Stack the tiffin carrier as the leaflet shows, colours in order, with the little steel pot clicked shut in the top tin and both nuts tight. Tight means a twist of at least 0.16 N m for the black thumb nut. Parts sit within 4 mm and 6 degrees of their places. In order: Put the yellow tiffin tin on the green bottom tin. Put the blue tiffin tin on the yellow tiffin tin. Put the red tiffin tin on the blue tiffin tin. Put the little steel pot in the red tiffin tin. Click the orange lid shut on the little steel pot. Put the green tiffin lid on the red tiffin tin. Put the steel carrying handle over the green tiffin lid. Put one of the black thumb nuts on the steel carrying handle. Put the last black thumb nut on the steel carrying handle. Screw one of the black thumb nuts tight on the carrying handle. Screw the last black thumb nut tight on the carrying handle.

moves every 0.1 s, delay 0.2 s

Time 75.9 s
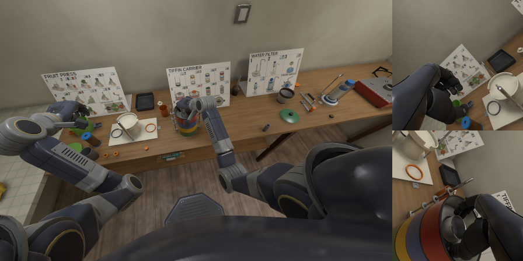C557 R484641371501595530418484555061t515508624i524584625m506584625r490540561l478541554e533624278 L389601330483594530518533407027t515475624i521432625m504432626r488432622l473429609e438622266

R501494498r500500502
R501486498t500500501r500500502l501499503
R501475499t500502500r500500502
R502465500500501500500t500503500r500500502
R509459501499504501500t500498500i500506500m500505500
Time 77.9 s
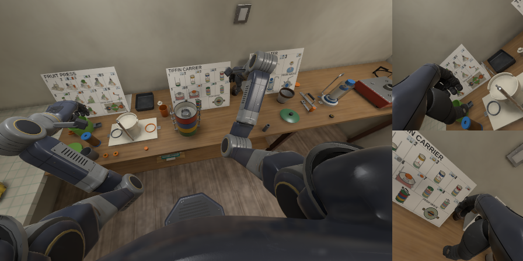C557 R551608388505599510489491599069t515505625i524589625m506589625r490540566l479539559e536611302 L389601330483594530518533407027t515475624i521432625m504432626r488432622l473429609e438622266

R550499513497517502500e511482518
R548499512497516502500
R542499510498515502500
R534499508499512501500
R525499506499509501500
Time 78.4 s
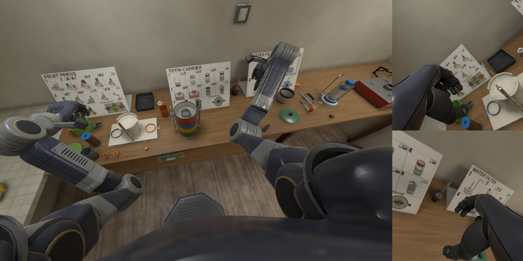C557 R579608395501600502521498598069t515505625i524589625m506589625r490540566l479539559e544602312 L389601329483594530518533407027t515475624i521432625m504432626r488432622l473429609e438622265

R517499503499506501500
R509499501500503500500
hold
R500499499
hold
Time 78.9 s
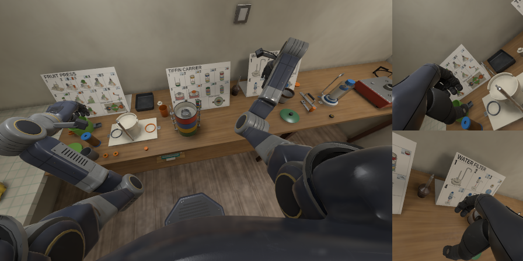C557 R589608398500600500533500594069t515505625i524589625m506589625r490540566l479539559e549597316 L389601329483594530518533407027t515475624i521432625m504432626r488432622l473429609e437622265

hold
hold
hold
R499499498
hold
R499499499
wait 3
B501497500
B504491500
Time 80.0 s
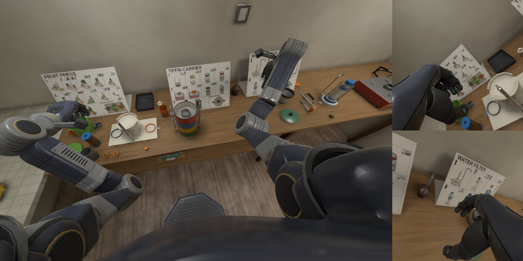C557 R589608398500600500533500594069t515505625i524589625m506589625r490540566l479539559e549597316 L389601329483594530518533407027t515475624i521432625m504432626r488432622l473429609e438622265

B507484500
B510477500
B513471499
B516465499
B518460500
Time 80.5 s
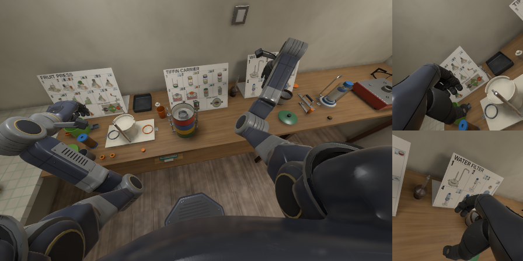C557 R589608398500600501533499594069t515505625i524589625m506589625r490540566l479539559e550597317 L389601330484594530518533407027t515475624i521432625m504432626r488432622l473429609e439622266

B520455500
B522451499
B523447499
B524443499
B526440499
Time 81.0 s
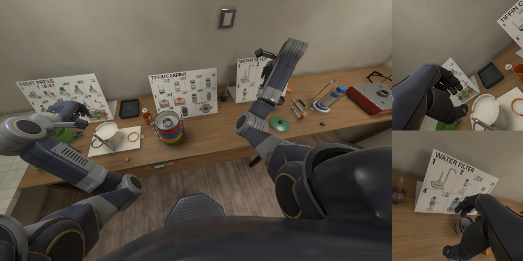C557 R589608398500600500533500594069t515505625i524589625m506589625r490540566l479539559e549597316 L389601330484594530518533407027t515475624i521432625m504432626r488432622l473429609e438622266

B528438499
B528437500
B528436500
B528436499
B528437499
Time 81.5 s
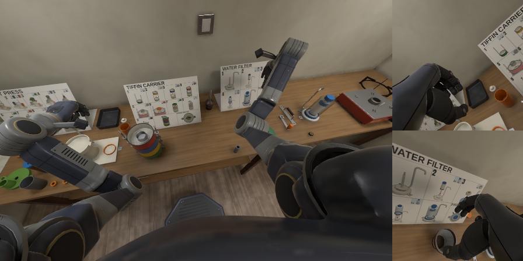C557 R589608398500600500533500594069t515505625i524589625m506589625r490540566l479539559e549597316 L389601330483594530518533407027t515475624i521432625m504432626r488432622l473429609e438622265

B527438499
B526440499
B525443499
B524446500
B523449500
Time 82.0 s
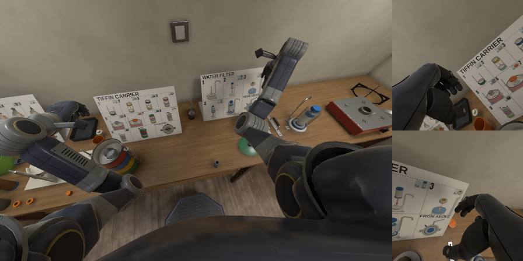C557 R589608398500600500533500594069t515505625i524589625m506589625r490540566l479539559e548597316 L389601329483594530518533407027t515475624i521432625m504432626r488432622l473429609e437622265

B521454499
B518459499
B515464500
B513470500
B511476499
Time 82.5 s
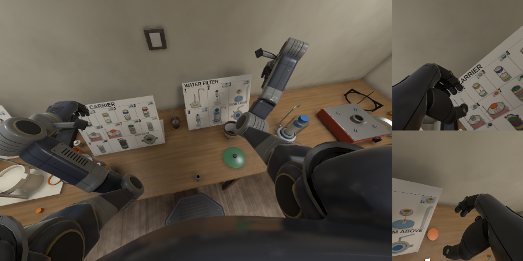C558 R588609398500600500533500594069t515505625i524589625m506589625r490540566l479539559e548597315 L389601329483594530518533407027t515475624i521432625m504432626r488432622l473429609e437622265

B508483500
B505489500
hold
hold
hold
